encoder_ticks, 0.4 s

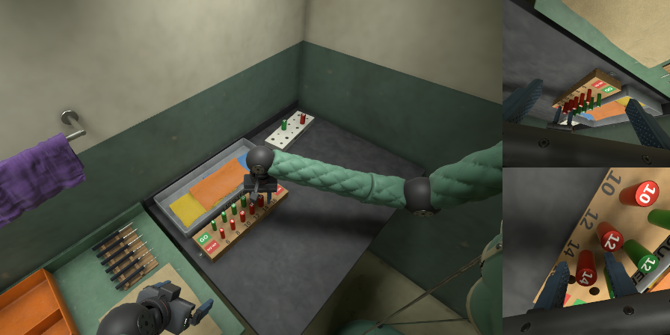R joints 20 6 -35 91 17 -104 81, 696 11 66, 0 0 -100, 71 71 0, 46. L joints 50 80 -86 117 91 -32 -42, 568 395 186, 23 -53 -82, 92 40 0, 110. Torso joints 938. Base. Camera 291 411 854, 51 -45 -73, -70 -71 -4
2278,2116,1650,3086,2239,869,2974,46,2618,2962,1068,3381,3089,1683,1572,110,938,0,0,2048

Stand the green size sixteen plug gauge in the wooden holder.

2285,2114,1656,3111,2242,837,2977,46,2618,2962,1068,3381,3089,1683,1572,110,938,0,0,2048
